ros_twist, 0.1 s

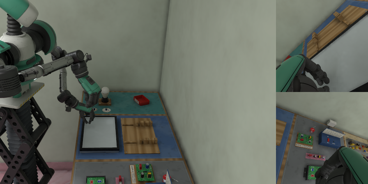R 411 -126 377, -19 4 -98, 96 -18 -20, 0, tips 14 39 124, 21 48 125, 4 50 125, -12 51 122, -28 53 109. L 292 213 60, 12 14 -98, -92 -34 -17, 4, tips 15 -37 124, 24 -53 125, 7 -58 125, -10 -41 66, -22 -39 60. Base. Camera 779 -1264 1015, -12 89 -43, 98 17 7

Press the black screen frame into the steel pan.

right_twist: {linear: {x: -0.077, y: 0.055, z: -0.247}, angular: {x: 0.08, y: -0.18, z: 0.42}}
right_gripper: {position: 0.000}
right_thumb: {thumb_x: 0.000, thumb_y: 0.000, thumb_z: 0.000}
right_index: {index_x: 0.000, index_y: 0.000, index_z: 0.000}
right_middle: {middle_x: 0.000, middle_y: 0.000, middle_z: 0.000}
right_ring: {ring_x: 0.000, ring_y: 0.000, ring_z: 0.000}
right_little: {little_x: 0.000, little_y: 0.000, little_z: 0.000}
left_twist: {linear: {x: 0.066, y: 0.213, z: 0.027}, angular: {x: -0.26, y: 0.22, z: -0.15}}
left_gripper: {position: 0.001}
left_thumb: {thumb_x: 0.000, thumb_y: -0.014, thumb_z: 0.000}
left_index: {index_x: 0.000, index_y: 0.000, index_z: 0.000}
left_middle: {middle_x: 0.000, middle_y: 0.013, middle_z: 0.000}
left_ring: {ring_x: 0.000, ring_y: 0.000, ring_z: 0.000}
left_little: {little_x: 0.000, little_y: 0.000, little_z: 0.000}
cmd_vel: {linear: {x: 0.000, y: 0.000}, angular: {z: 0.00}}
